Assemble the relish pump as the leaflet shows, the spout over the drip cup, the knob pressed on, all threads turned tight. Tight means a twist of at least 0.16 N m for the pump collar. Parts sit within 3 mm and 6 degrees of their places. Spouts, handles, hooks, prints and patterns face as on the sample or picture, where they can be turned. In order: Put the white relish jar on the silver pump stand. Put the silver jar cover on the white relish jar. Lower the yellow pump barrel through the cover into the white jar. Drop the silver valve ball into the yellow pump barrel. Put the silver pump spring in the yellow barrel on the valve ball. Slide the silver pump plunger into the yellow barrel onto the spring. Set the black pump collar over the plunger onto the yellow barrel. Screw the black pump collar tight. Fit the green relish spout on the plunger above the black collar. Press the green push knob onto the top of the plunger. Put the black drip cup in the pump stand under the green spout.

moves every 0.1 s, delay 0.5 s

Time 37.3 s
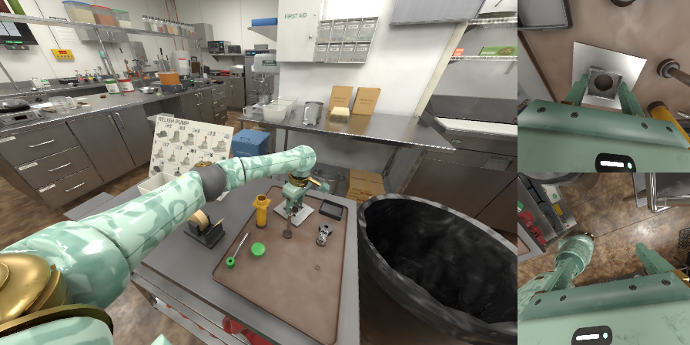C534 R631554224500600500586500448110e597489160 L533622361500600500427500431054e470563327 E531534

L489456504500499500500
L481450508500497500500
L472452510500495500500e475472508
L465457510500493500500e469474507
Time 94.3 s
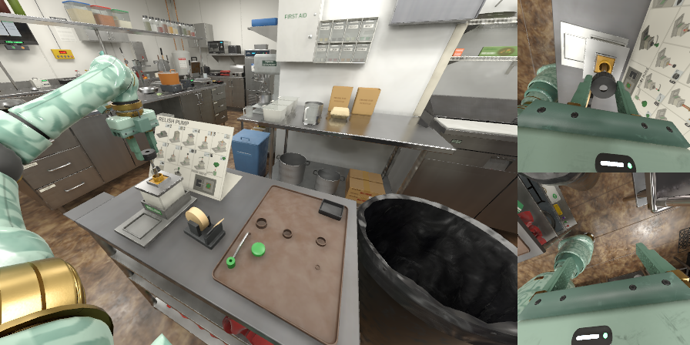C534 R631554224500600500586500448110e597489161 L412568367500600500542500591042e388538303 E531534

L500505500
L500505499
L500505499
L500505500
L500505500
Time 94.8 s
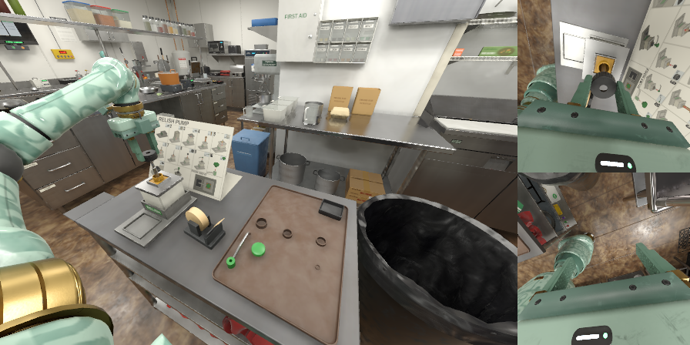C534 R631554224500600500586500448110e597489161 L413569367500600500542500591042e388538303 E531534

L500505500
L500505499
L499505499
L499505500
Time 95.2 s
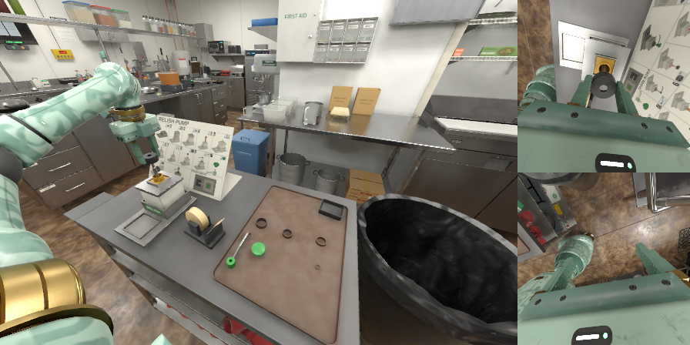C534 R631554224500600500586500448110e597489161 L413572367500600500542500591042e388539302 E531534

L500505500
L500504500
hold
hold
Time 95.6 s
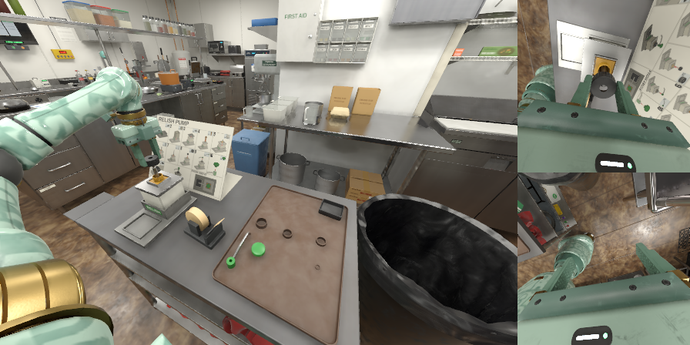C534 R631554224500600500586500448110e597489161 L412574367500600500542500591042e387540302 E531534

hold
L500509500
L501519500
L500523499
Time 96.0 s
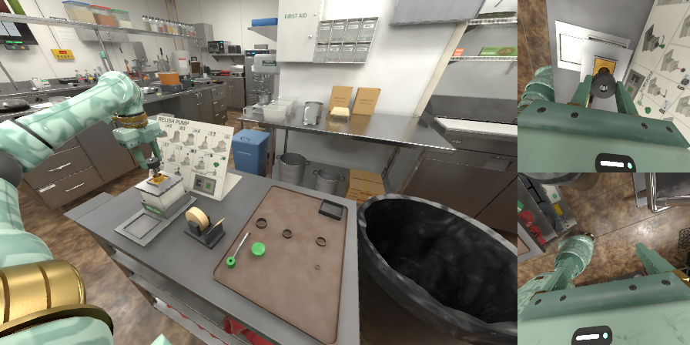C534 R631554224500600500586500448110e597489161 L412576367500600500543500590042e387540302 E531534

L500521499
L500517499
L500513500500503500500
L500507500500521500500
L500504499499541500500
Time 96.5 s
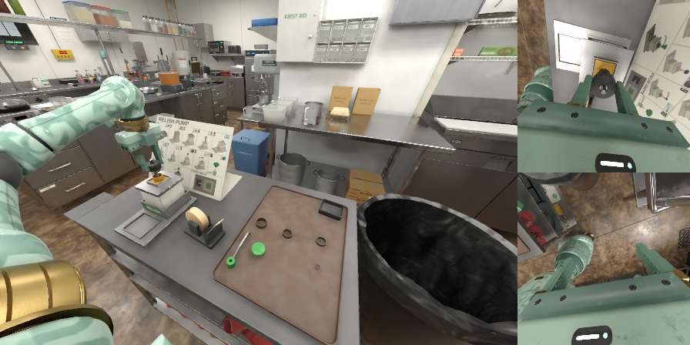C534 R631554224500600500586500448110e597489161 L413581367500600500542500591042e386542301 E531534

L500503500499552500500
L500502499500554500500
L500502499501554501500
L499502499501554501500
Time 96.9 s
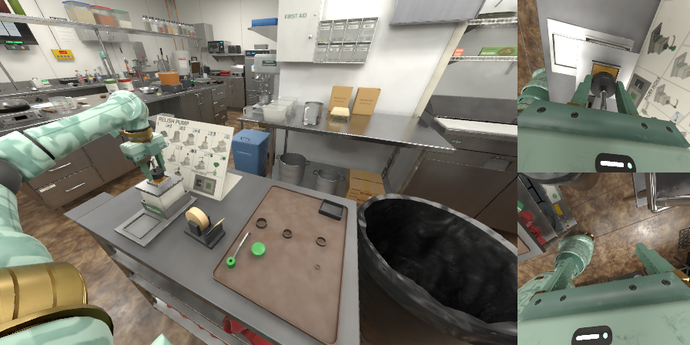C534 R631554224500600500586500448110e597489161 L413587367500600501544499590042e386543301 E531534

L499503499500554501500
L499503499500554500500
L500503499500555500500
L499503499500554501500
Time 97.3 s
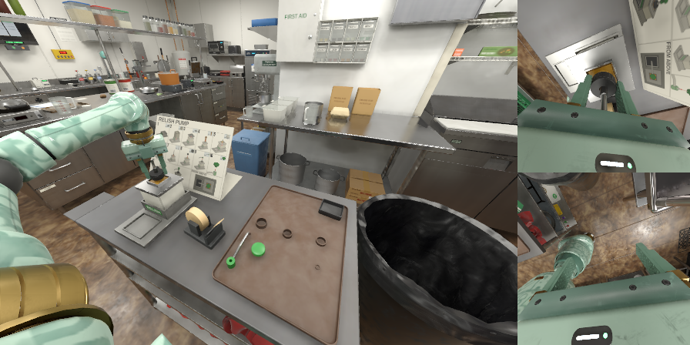C534 R631554224500600500586500448110e597489161 L413587367500600500594499535042e386544301 E531534

L499503500500555501500
L500502500500554500500
L499502499500553500500
L499502500500554500500
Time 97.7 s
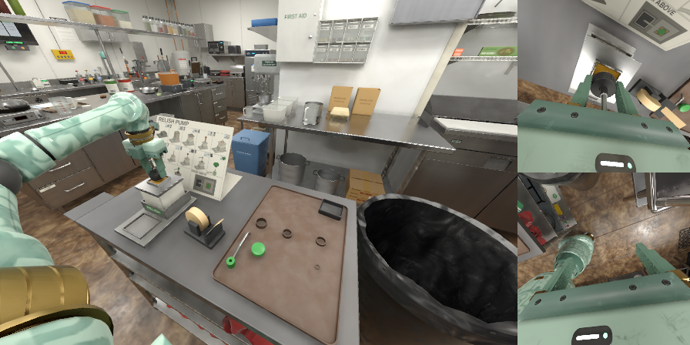C534 R631554224500600500586500448110e597489161 L413587367500600500595500469042e386544301 E531534

L499502500500555500500
L499502500500555500500
L499502500501553500500
L499502500501553500500
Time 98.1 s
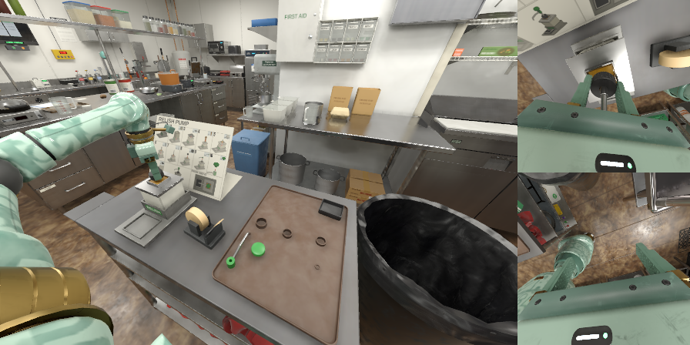C534 R631554224500600500586500448110e597489161 L413588367500600500537500407042e386544301 E531534

L499502500500553500500
L500502500500554501500
L500502501500554501500
L500502501500554500500
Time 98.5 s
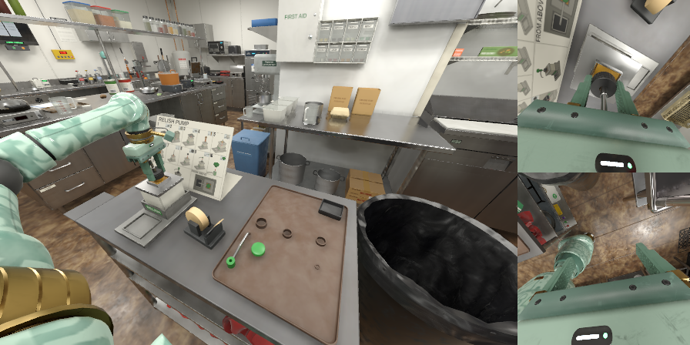C534 R631554224500600500586500448110e597489161 L413588367500600500470500405042e386544301 E531534

L500502500500554500500
L500502500500554500500
L500502500500554500500
L501502500499552500500
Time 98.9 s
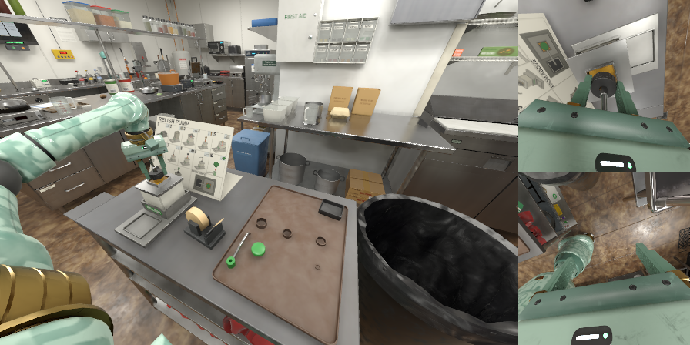C534 R631554224500600500586500448110e597489161 L413588367500600500412500452042e386544301 E531534

L501502500499541500500
L501502500500528500510
L501502500500515500500
hold
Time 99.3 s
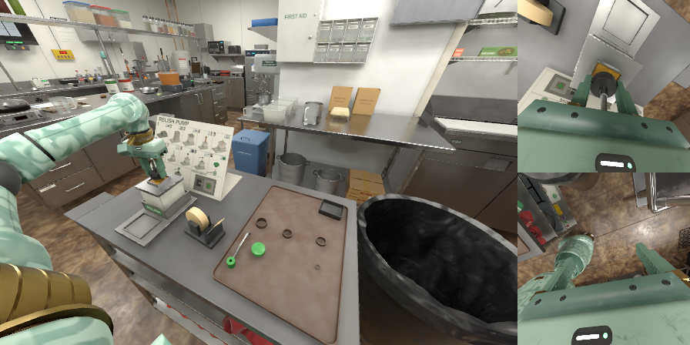C534 R631554224500600500586500448110e597489161 L413588367500600501407500536042e386544300 E531534

hold
L500499499500496500500
L500499499500477500500
L499499499500457500500
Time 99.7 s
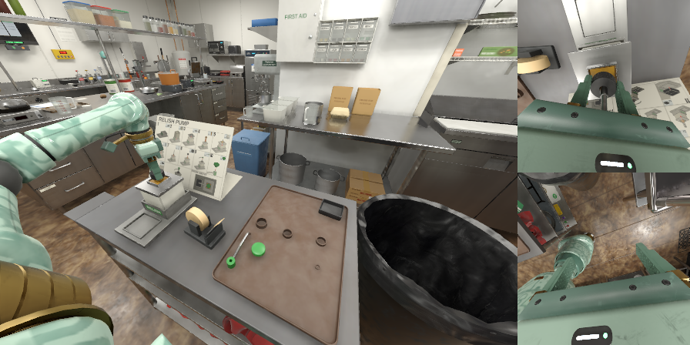C534 R631554224500600500586500448110e597489161 L413588367501600501437500578052e386544300 E531534

L499499500499447500500
L500499500499445499500
L501499500500445499500
L500499499500445500500
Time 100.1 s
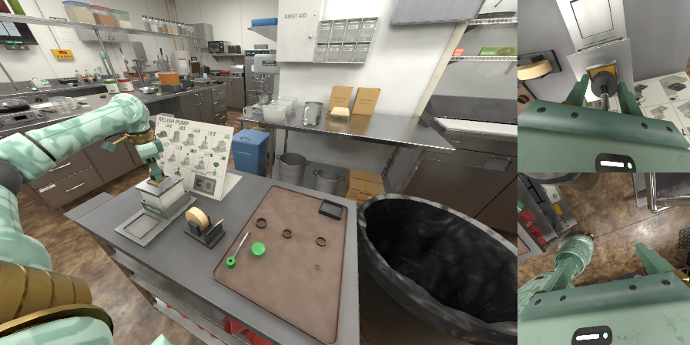C534 R631554224500600500586500448110e597489161 L413588367500600500438500578052e386544300 E531534

L500499499500445500500
L500500500499445500500
L500500500500444500500
L500500500500445500500
